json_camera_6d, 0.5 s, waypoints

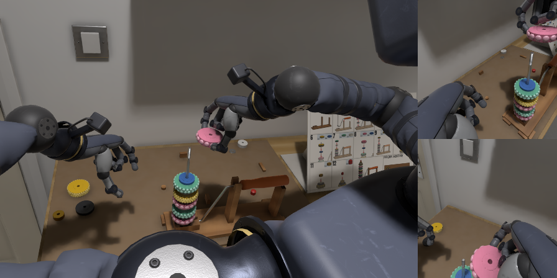R -3 1 655, -52 77 37, -32 -58 74, 34, tips 15 13 112, 15 80 111, 6 45 63, -11 43 56, -22 41 51. L -169 82 644, 34 81 47, -18 55 -81, 44, tips 15 -6 121, 15 -87 122, 6 -43 74, -10 -40 66, -21 -39 59. Base. Camera 670, 11 -81 -58
{"right": {"position": [-0.003, 0.001, 0.655], "rotation": [-0.788, -0.268, -0.554, -0.324, -0.585, 0.744], "gripper": 0.034, "thumb": [0.015, 0.013, 0.112], "index": [0.015, 0.080, 0.111], "middle": [0.006, 0.045, 0.063], "ring": [-0.011, 0.043, 0.056], "little": [-0.022, 0.041, 0.051]}, "left": {"position": [-0.169, 0.082, 0.644], "rotation": [0.922, -0.191, -0.338, -0.184, 0.553, -0.813], "gripper": 0.044, "thumb": [0.015, -0.006, 0.121], "index": [0.015, -0.087, 0.122], "middle": [0.006, -0.043, 0.074], "ring": [-0.010, -0.040, 0.066], "little": [-0.021, -0.039, 0.059]}, "base": [0.000, 0.000, 0.000]}

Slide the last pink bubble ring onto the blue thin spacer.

{"right": {"position": [-0.040, 0.011, 0.644], "rotation": [-0.810, -0.196, -0.552, -0.319, -0.643, 0.696], "gripper": 0.019, "thumb": [0.016, 0.029, 0.109], "index": [0.017, 0.065, 0.108], "middle": [0.006, 0.044, 0.063], "ring": [-0.011, 0.043, 0.056], "little": [-0.022, 0.041, 0.051]}, "left": {"position": [-0.169, 0.082, 0.644], "rotation": [0.921, -0.191, -0.338, -0.184, 0.553, -0.813], "gripper": 0.045, "thumb": [0.015, -0.006, 0.121], "index": [0.015, -0.087, 0.122], "middle": [0.006, -0.043, 0.075], "ring": [-0.010, -0.040, 0.066], "little": [-0.021, -0.039, 0.059]}, "base": [0.000, 0.000, 0.001]}
